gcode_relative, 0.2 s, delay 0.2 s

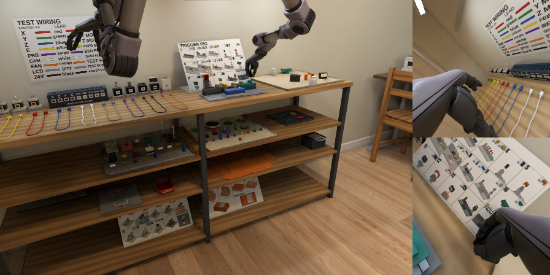R 422 -566 916, 0 -1 -100, 100 7 0, 9, tips 15 35 124, 22 61 126, 5 56 124, -12 41 57, -27 38 52. L 472 334 1141, 12 23 -97, -62 -74 -25, 96, tips 15 12 123, 26 -105 124, 5 -106 125, -16 -106 122, -40 -102 103. Base. Camera -772 635 1236, 75 -53 -39, -59 -80 -5

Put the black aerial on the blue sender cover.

T1 G91 G1 X1.2 Y29.1 Z3.1 A0.1 B-0.2 C8.0 S0.0
